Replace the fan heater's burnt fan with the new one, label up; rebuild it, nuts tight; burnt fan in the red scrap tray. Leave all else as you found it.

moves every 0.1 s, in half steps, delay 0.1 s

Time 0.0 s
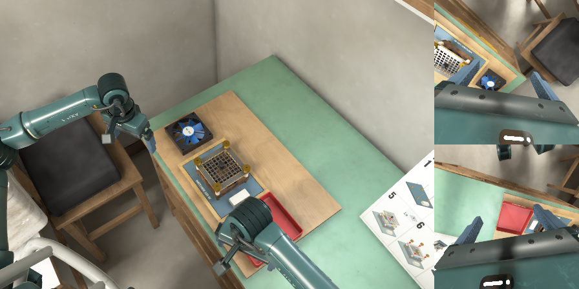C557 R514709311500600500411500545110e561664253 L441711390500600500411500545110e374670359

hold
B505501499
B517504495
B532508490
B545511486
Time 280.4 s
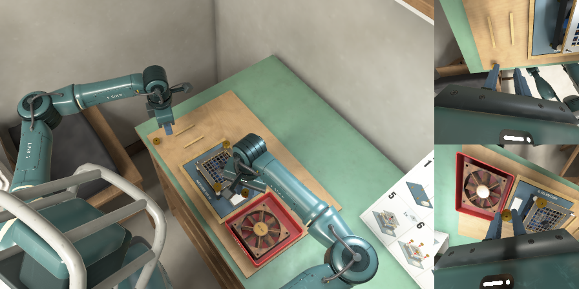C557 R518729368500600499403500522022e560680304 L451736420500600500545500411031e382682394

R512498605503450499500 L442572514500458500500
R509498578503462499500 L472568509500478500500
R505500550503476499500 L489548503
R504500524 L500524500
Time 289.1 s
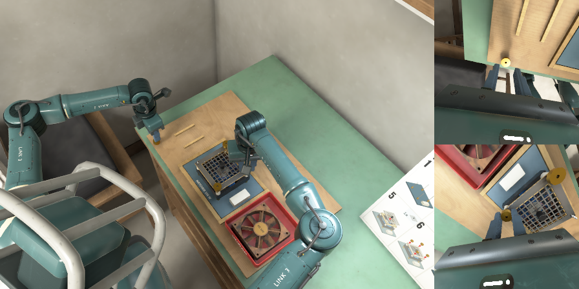C557 R520740383500600500400500504022e551686315 L445749421500600500557500418031e376687393

R500500500498612499500e499494502
R500500500498620499500
R500500500501620498500
R500500500499622497500
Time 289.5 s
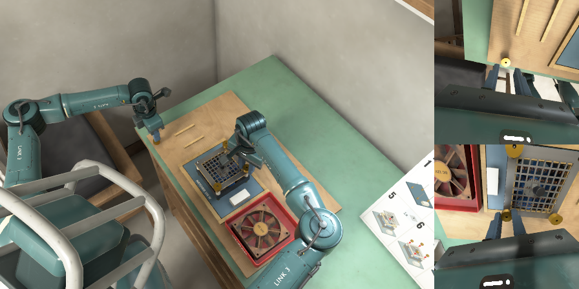C557 R519740383500600500444500583022e551685315 L445749421500600500557500418031e376686393

R500500500498622499500
R500500500498622499500
R500500500498622499500
R500500500498622499500
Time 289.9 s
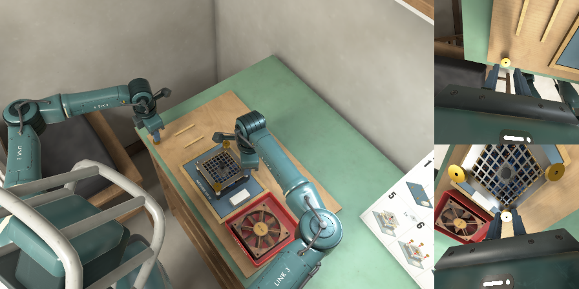C557 R519740383500600500519500598022e551685315 L445749421500600500557500418031e376686393

R500500500498620499500e500492500 Le499500502
R500500500498620499500
R500500500499622497500
R500500500499622497500
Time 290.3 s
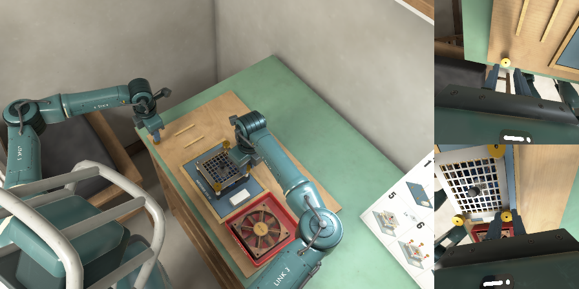C557 R519740383500600500589500546022e551684315 L445749421500600500557500418031e376686393

R500500500498622499500
R500500500500622500500
R500500500501622498500
R500500500498622499500
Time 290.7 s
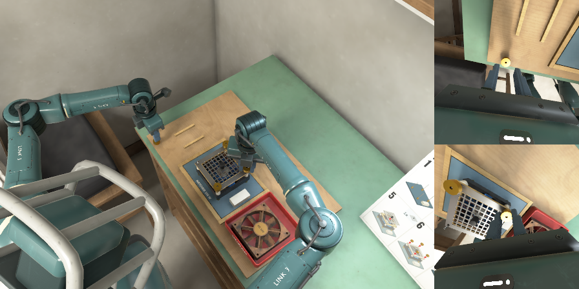C557 R520740383500600500591500459022e551684315 L445749421500600500557500418031e376686393

R500500500498622499500
R500500500498620499500
R500500500498620499500
R500500500498622499500e497488501
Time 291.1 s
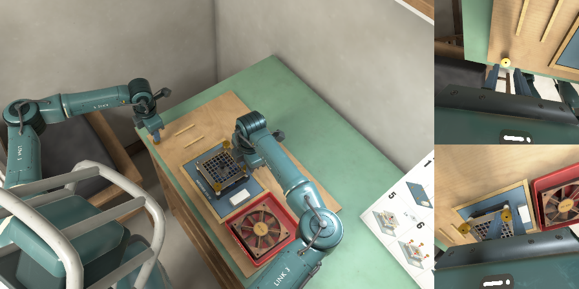C557 R520740383500600500525500403022e551684315 L445749421500600500557500418031e376686393

R500498500498620499500
R500498500498606499500
R500498500498584499510
R500498500498548499507
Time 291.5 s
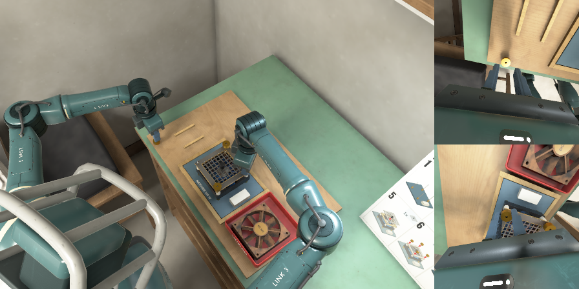C557 R520740383500600500447500415022e551682315 L445749421500600500557500418031e376687393

R500500500498518499500
hold
R500500500500494500500
R500500500500466500500
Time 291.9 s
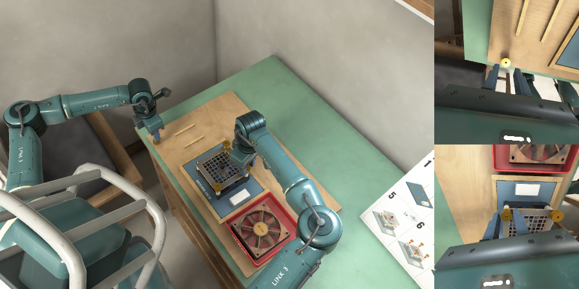C557 R520740383500600500435500424029e551682315 L445749421500600500557500418031e376687393

R500500500502434501500
R500500500502404501500
R500500500500388500500
R500500500500380500500
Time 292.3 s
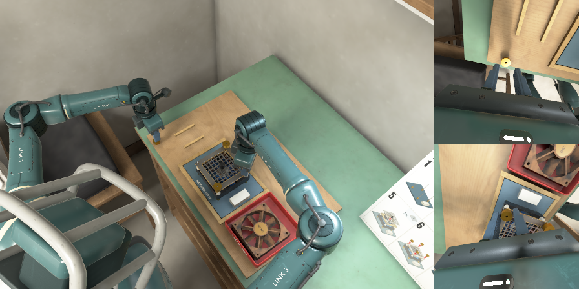C557 R520740383500600500484500401029e551683315 L445749421500600500557500418031e376687393

R500502500500378500500
R500502500502378501500
R500500500501380503500
R500500500499380502500
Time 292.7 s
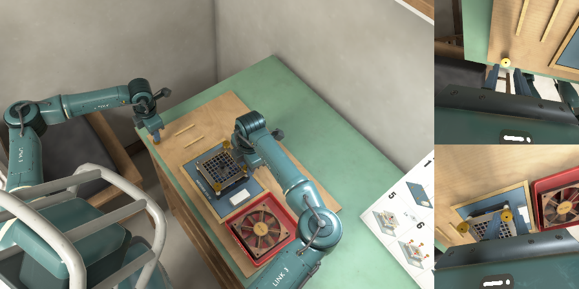C557 R519740383500600500567500426029e551684315 L445749421500600500557500418031e376687393

R500500500500378500500
R500500500502378501500
R501500498502378501500
R500500500502378501500e502494501
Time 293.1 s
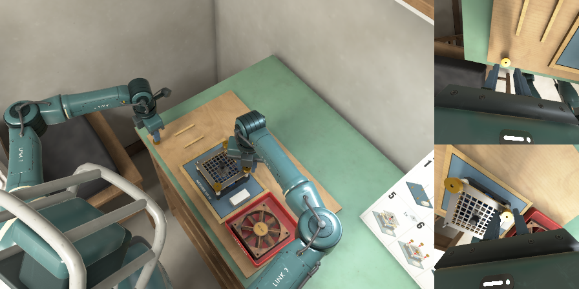C557 R520740383500600500600500506029e551685315 L445749421500600500557500418031e376687393

R500500500500378500500
R500500500500380500500
R500502500500380500500
R501498503501380503500
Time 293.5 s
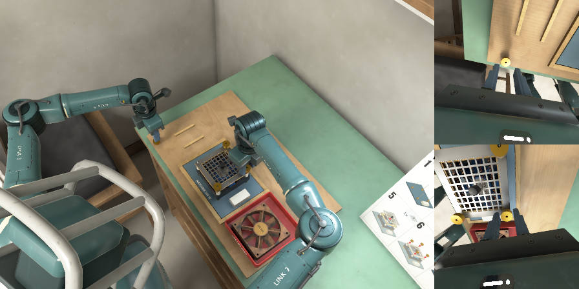C557 R520740383501600500557500582029e551684315 L445749421500600500557500418031e376686393

R500500500501378503500
R500500500500378500500
R500500500500378500500
R500500500502380501500
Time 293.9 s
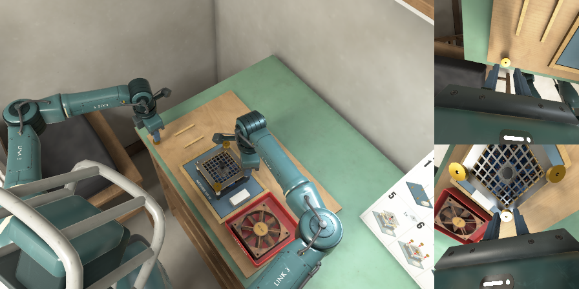C557 R520740383500600500461500592029e551685316 L445749421500600500557500418031e376686393

R500500500502380501500
R500500500500378500500
R500500500500380500500
R500500500499396502500
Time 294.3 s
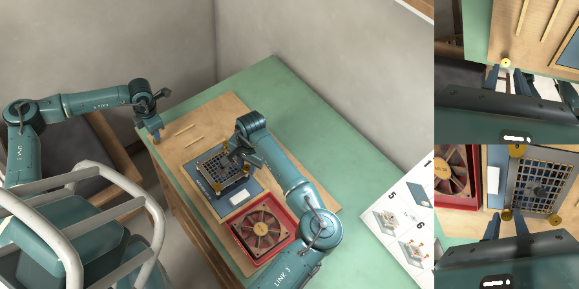C557 R520740383500600500407500537029e551685315 L445749421500600500557500418031e376686393

R500500500499416502489
R500500500500450500500
hold
hold
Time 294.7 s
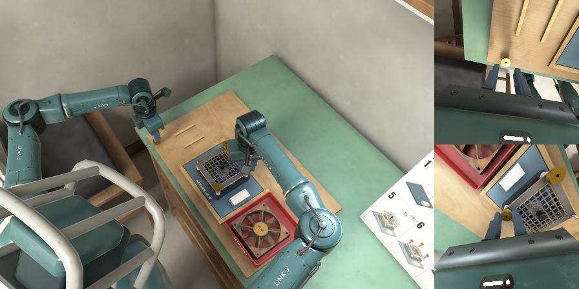C557 R519740383500600500401500487022e551685315 L445749421500600500557500418031e376686393

hold
hold
R500500500500534500500
R500500500500570500500
R500500500500596500500
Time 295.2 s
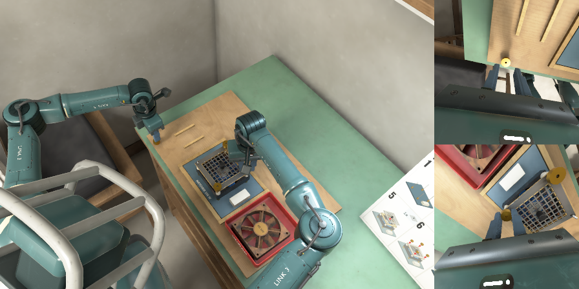C557 R520740383500600500401500512022e551685315 L445749421500600500557500418031e376686393

R500500500498612499500
R500500500498620499500
R500500500499620497500
R500500500499620497500
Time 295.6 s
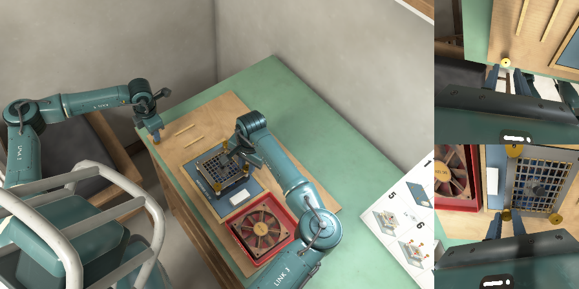C557 R520740383500600500435500576022e551685315 L445749421500600500557500418031e376686393

R500500500498622499500
R500500500498622499500
R500500500498622499500e500492500 Le499500502
R500500500499622497500
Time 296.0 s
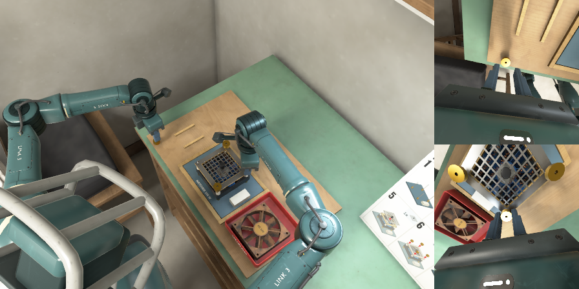C557 R520740383500600500519500598022e551685315 L445749421500600500557500418031e376686393

R500500500499620497500
R500500500498620499500
R500500500500622500500
R500500500500622500500
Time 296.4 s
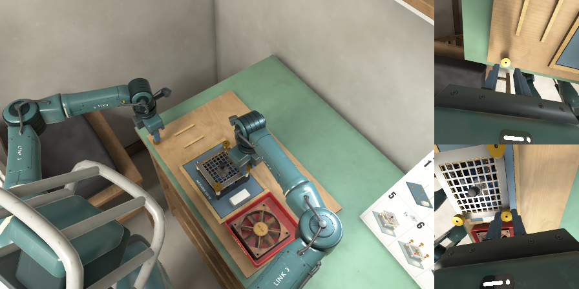C557 R520740383500600500589500546022e551684315 L445749421500600500557500418031e376686393

R500500500498622499500
R500500500498622499500
R502500501499622497500
R502500501499622497500
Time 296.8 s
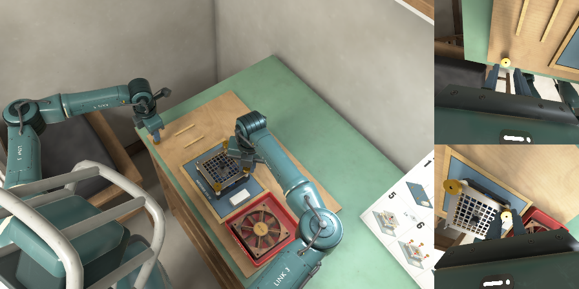C557 R519740383500600500591500459022e551684315 L445749421500600500557500418031e376686393

R502500501499620497500
R502500501498622499500e497488501
R502498501498622499500
R502498501498622499500
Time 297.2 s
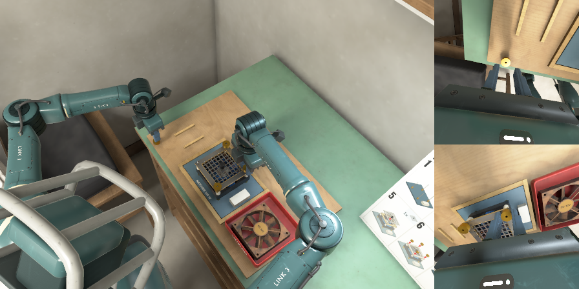C557 R519740383500600500525500403022e551683315 L445749421500600500557500418031e376688393

R502498501499618497500
R502498501499604497500
R500498500498584499510
R500498500500550500507
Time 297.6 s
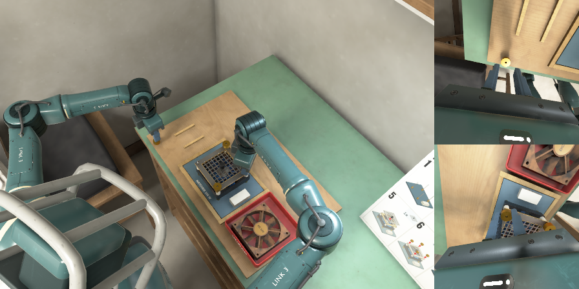C557 R520740383500600500442500419023e551682315 L445749421500600500557500418031e376687393

R500498500500518500500
hold
R500502500500494500500
R500502500500466500500
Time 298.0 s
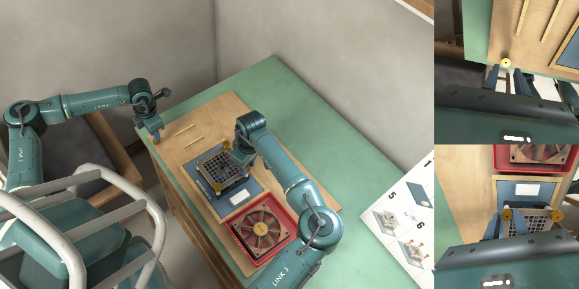C557 R520740383500600500436500424029e551682315 L445749421500600500557500418031e376687393

R500500500500434500500
R500500500500406500500
R500500500500388500500
R500500500500380500500
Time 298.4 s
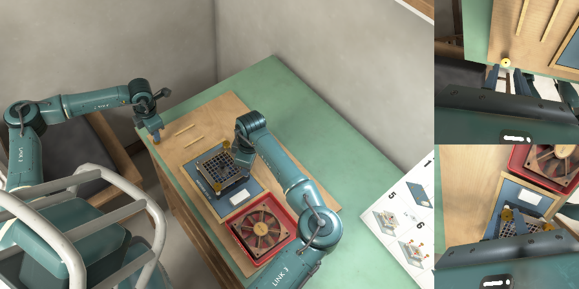C557 R520740383500600500484500401029e551683315 L445749421500600500557500418031e376687393

R500500500502378501500
R500502500501378503500
R500500500500380500500
R500500500500380500500
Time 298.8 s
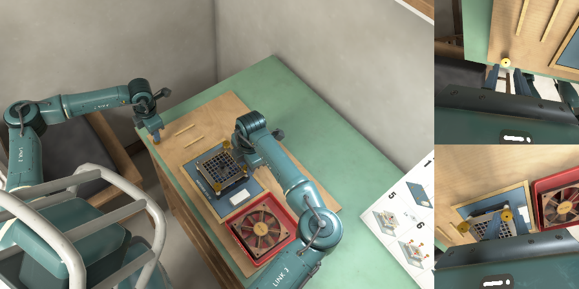C557 R520740383500600500575500434029e551684315 L445749421500600500557500418031e376687393

R500500500500378500500
R500500500502378501500
R500500500501378503500
R500500500499378502500
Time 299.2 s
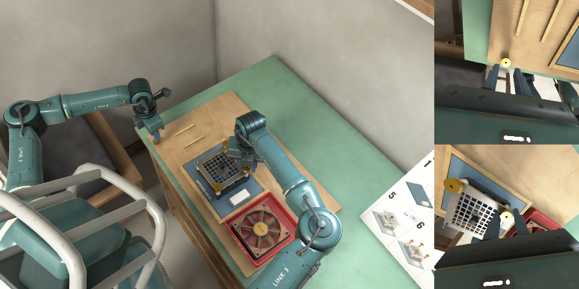C557 R519740383500600500600500507029e551685315 L445749421500600500557500418031e376687393

R500500500500380500500e499496502
R500500500502380501500
R500500500502378501500
R500502500502378501500
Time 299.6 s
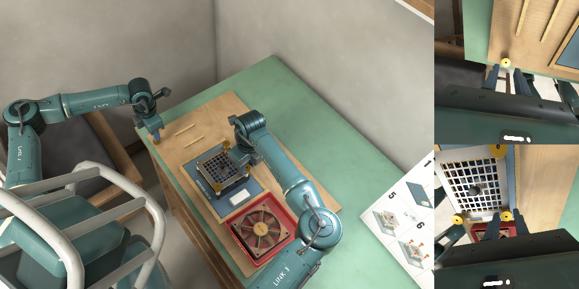C557 R520740383500600500557500582029e551684315 L445749421500600500557500418031e376686393

R500500500500378500500
R500500500500380500500
R500500500499380502500
R500500500499378502500
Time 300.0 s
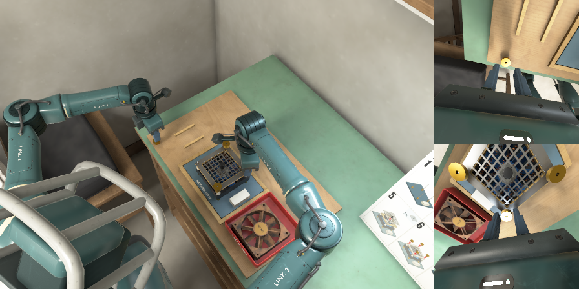C557 R519740383500600500472500596029e551685315 L445749421500600500557500418031e376686393

R500500500502378501500
R500500500502378501500
R500500500500382500500
R500500500500396500500
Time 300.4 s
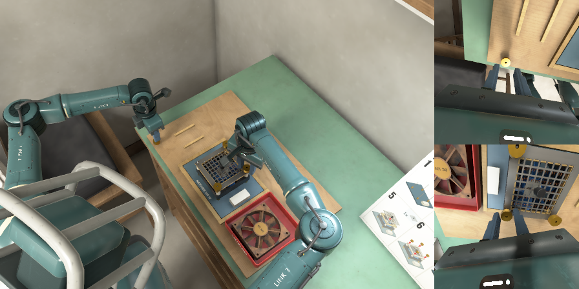C557 R520740383500600500407500538029e551685315 L445749421500600500557500418031e376686393

R500500500500416500489 L500500500
R500500500500450500500
hold
R500500500
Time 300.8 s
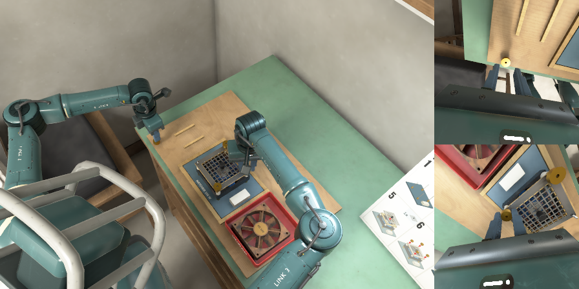C557 R520740383501600500401501488022e551685315 L445749421500600500557500418031e376686393

hold
hold
R500500500500532500500
R500500500500568500500
R500500500500596500500
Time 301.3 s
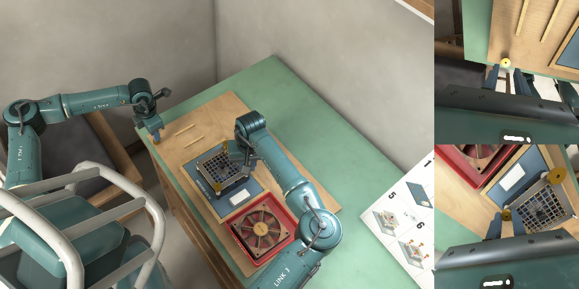C557 R520740383500600500401500512022e551686315 L445749421500600500557500418031e376686393

R500500500500614500500
R500500500498620499500e500492500 Le499500502
R500500500498620499500
R500500500498622499500
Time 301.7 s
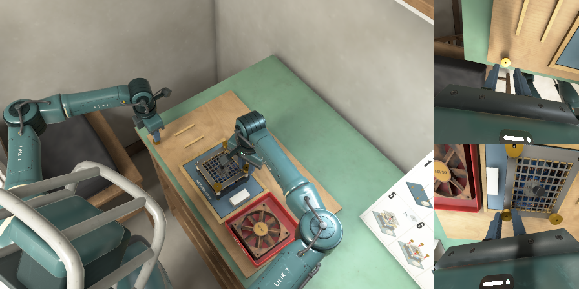C557 R520740383500600500444500583022e551685315 L445749421500600500557500418031e376686393

R500500500498622499500
R500500500498622499500
R500500500499622497500
R500500500499622497500
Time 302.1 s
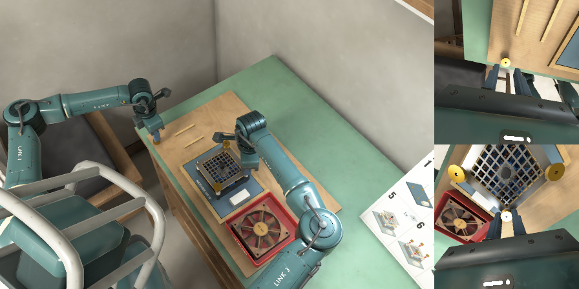C557 R520740383500600500519500598022e551685315 L445749421500600500557500418031e376686393

R500500500498620499500
R500500500500620500500
R500500500500622500500
R500500500498622499500
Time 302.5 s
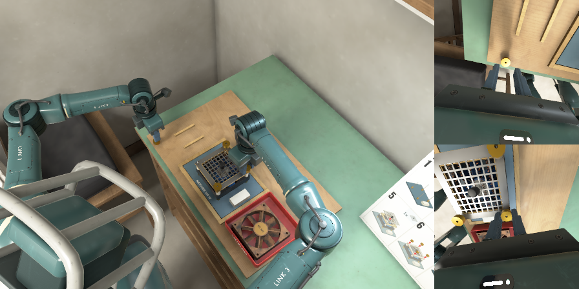C557 R520740383500600500593500536022e551685315 L445749421500600500557500418031e376686393

R500500500498622499500
R500500500498622499500
R500498500499620497500e498490499
R500498500499622497500
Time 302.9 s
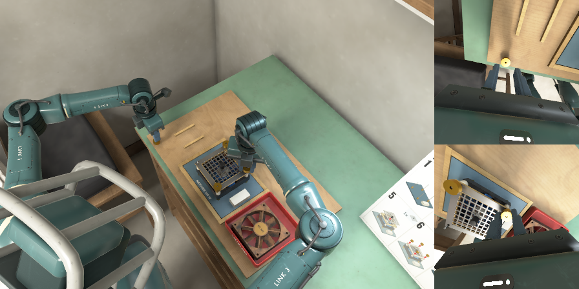C557 R520740383500600500586500450022e551684315 L445749421500600500557500418031e376687393

R500498500498622499500
R500498500498622499500
R500498500498622499500
R500498500498622499500
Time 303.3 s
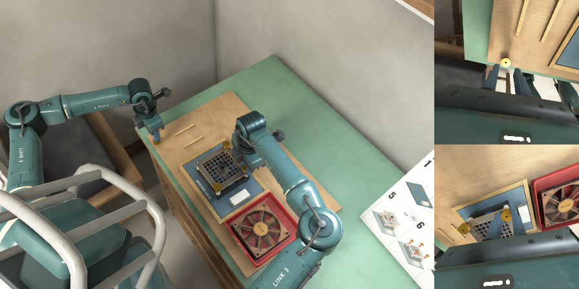C557 R520740383500600500525500403022e551683315 L445748421500600500557500418031e376688393

R500498500498618499500
R500498500498604499500
R500498500498584499510
R500498500498550499507
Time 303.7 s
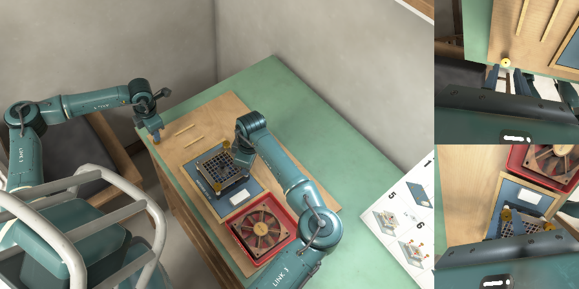C557 R520740383500600500442500419026e551683315 L445749421500600500557500418031e376688393

R500500500
R500502500500502500500
R500502500500494500500
R500500500500466500500
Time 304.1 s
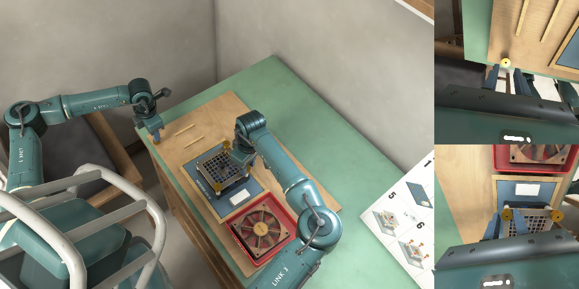C557 R520740383500600500436500423029e551682315 L445749421500600500557500418031e376688393

R500500500500434500500
R500500500502406501500
R500500500502388501500
R501500498500380500500
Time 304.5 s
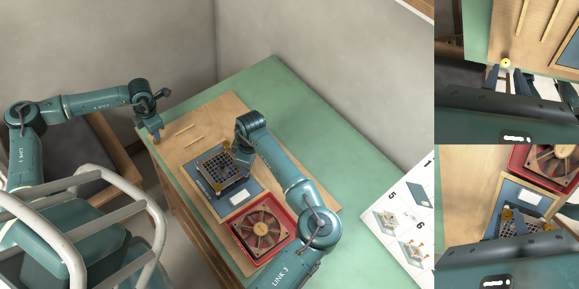C557 R520740383500600500484500401029e551683315 L445749421500600500557500418031e376688393

R500500500500378500500
R500500500502378501500
R500500500502380501500
R500500500500378500500
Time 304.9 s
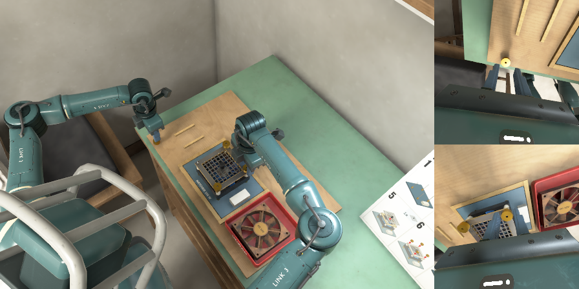C557 R520740383500600500567500426029e551684315 L445749421500600500557500418031e376688393

R500500500500378500500e500494500
R500500500500378500500
R500500500500380500500
R500502500499380502500
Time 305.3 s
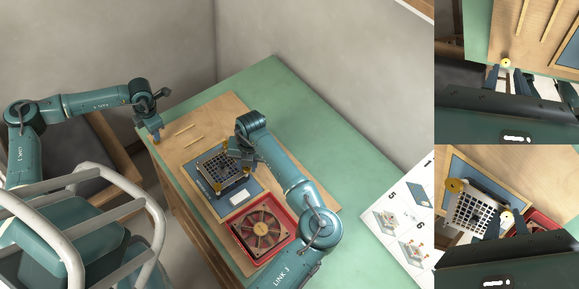C557 R520740383501600500600499507029e551684315 L445748421500600500557500418031e376687393

R500500500501378503500
R500500500502378501500
R500500500502378501500
R500500500500378500500
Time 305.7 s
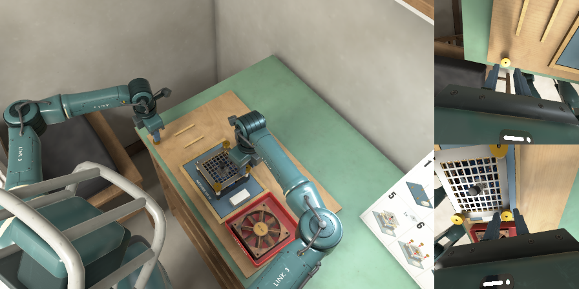C557 R520740383500600500557500582029e551685315 L445749421500600500557500418031e376687393

R500500500500380500500
R500500500499380502500
R500500500499378502500
R500500500502378501500
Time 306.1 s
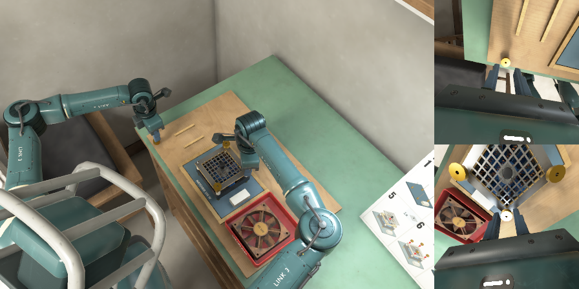C557 R520740383500600500472501596029e551685315 L445749421500600500557500418031e376687393

R500500500502378501500
R500500500500380500500
R500500500500382500500
R500500500500394500500
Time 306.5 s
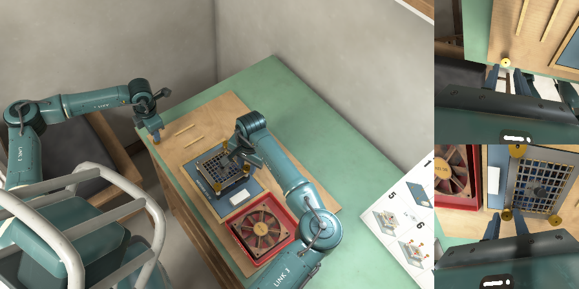C557 R519740383500600500407500538029e551686315 L445749421500600500557500418031e376687393

R500500500500416500485
R500500500500452500500
R500500500499482502500
hold
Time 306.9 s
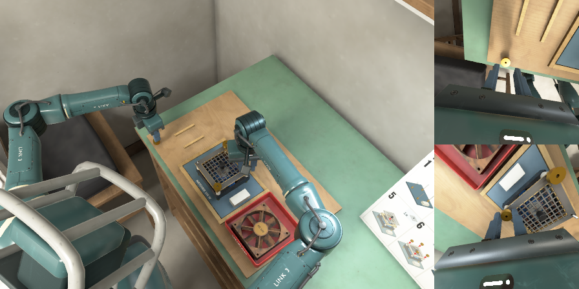C557 R520740383501600500401501488022e551686315 L445749421500600500557500418031e376687393

hold
hold
R500500500500534500491
R500500500500570500500
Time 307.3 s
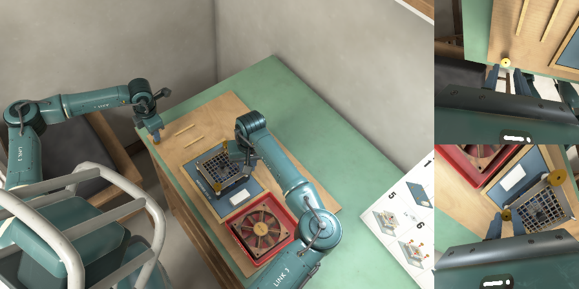C557 R520740383500600500400500497021e551686315 L445749421500600500557500418031e376687393

R500500500500594500500
R500500500500604500500e501490498
R500500500499610497500
R500500500498612499500
